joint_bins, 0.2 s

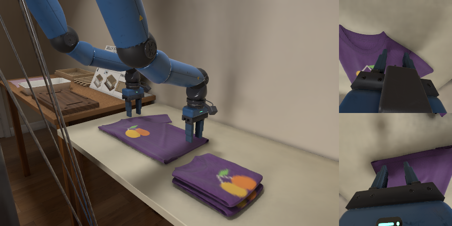R joints -7 17 57 0 -74 -82, 516 -162 800, 0 0 -100, -100 2 0, 45. L joints 0 18 56 0 -74 89, 520 212 799, -1 0 -100, 100 -2 -1, 45. Torso joints 817. Base. Camera -163 -684 1199, 68 65 -34, 70 -72 1

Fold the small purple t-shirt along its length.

128 133 111 128 140 128 121 128 133 111 128 140 128 122 128 128 128 128
